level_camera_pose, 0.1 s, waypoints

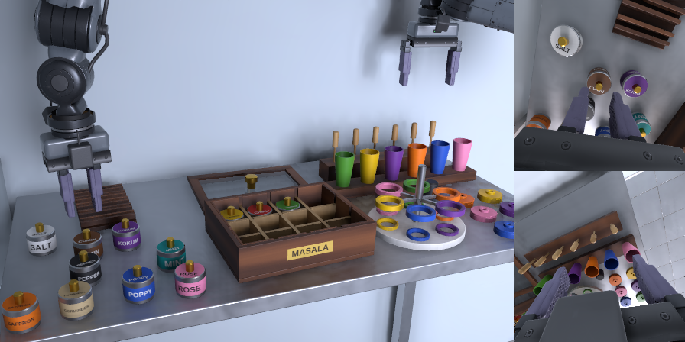R 376 262 1198, 0 100 0, 100 0 8, 94. L -281 383 803, 0 100 0, 88 0 48, 32. Base. Camera 479, 0 37 93, 100 0 0
R594565550500600500600500508094 L430596451500600500588500548032 B500500500

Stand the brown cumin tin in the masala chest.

R594566550 L430604451500600500588500547028 B501500500
